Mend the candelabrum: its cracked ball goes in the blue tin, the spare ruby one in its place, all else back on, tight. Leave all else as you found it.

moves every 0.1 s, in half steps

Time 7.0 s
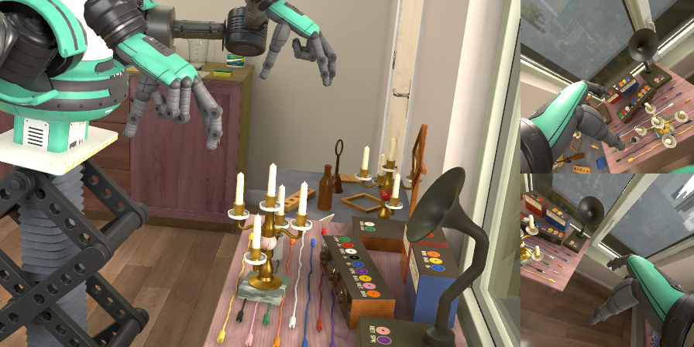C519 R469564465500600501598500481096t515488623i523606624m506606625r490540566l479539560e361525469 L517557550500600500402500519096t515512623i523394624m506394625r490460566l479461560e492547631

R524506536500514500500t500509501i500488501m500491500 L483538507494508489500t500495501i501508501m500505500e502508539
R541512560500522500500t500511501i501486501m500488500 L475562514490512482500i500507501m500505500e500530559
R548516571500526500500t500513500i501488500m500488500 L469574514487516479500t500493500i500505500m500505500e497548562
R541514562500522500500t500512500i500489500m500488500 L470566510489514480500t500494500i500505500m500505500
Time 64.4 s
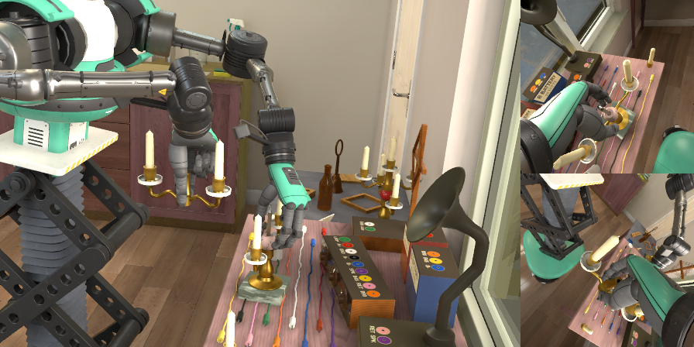C519 R470600503500600491499509600016t515531624i524561626m506562626r490543555l478542551e395547455 L509632536470595496435482574045t515483624i524424625m507423625r490460566l479461560e491561637

hold
hold
L498498501
Rt501521493i498488496
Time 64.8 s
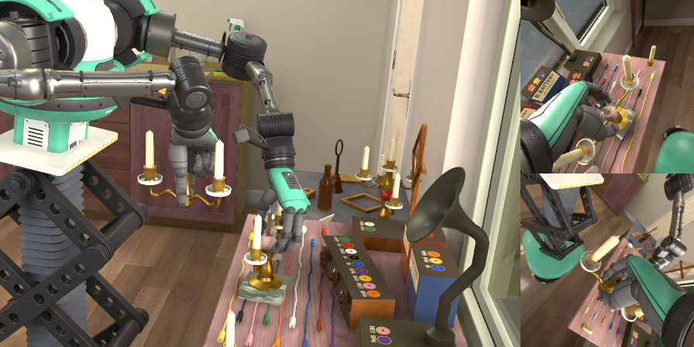C519 R470600503500600491499509600016t515531624i524561626m506562626r490543555l478542551e395547455 L509633536470595496435483574045t515483624i524424625m507423625r490460566l479461560e491562637

Rt501518494i498489496m500489495 Lt500495500i500505500m500505500
Rt501516496i498490497m500490496
Rt501514496i498491497m500491496 Lt500495500i500505500
Rt501514496 Lt500496500i500505500m500505500
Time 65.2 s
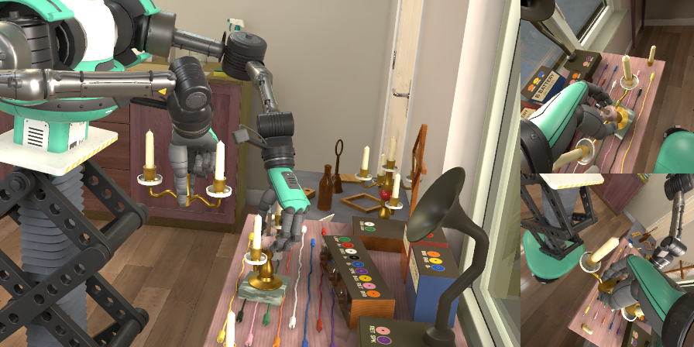C519 R470600503500600491499509600017t515530624i524561626m506562626r490543555l478542551e395547455 L509633536470595496435483574036t515479624i524428625m507428625r490460566l479461560e491562637

Rt501513496i499492497m500492496 Lt500497500i500504500
Ri499492498 Lt499497500i500505500m500505500
Ri499493498 Lt499496500i500505500m500505500
Rt501513497m500493497 Li500505500m500505500
